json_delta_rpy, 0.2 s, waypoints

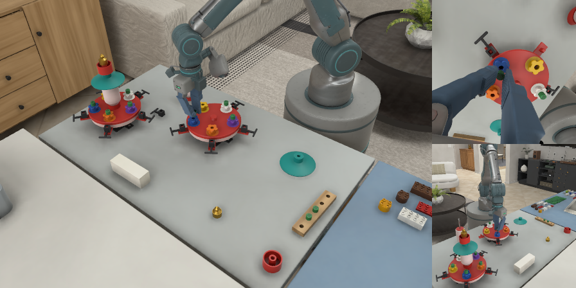R 481 -260 864, -4 0 -100, -100 -1 4, 14. Base. Camera 1216 465 1640, -56 -49 -67, -64 77 -3

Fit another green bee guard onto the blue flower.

{"arm": {"position": {"x": 0.9, "y": -5.9, "z": -4.5}, "rotation": {"roll": -0.3, "pitch": 0.0, "yaw": -1.2}, "grip": 0.00}, "base": {"forward": 0.1, "left": 0.1, "turn_left": 0.0}}
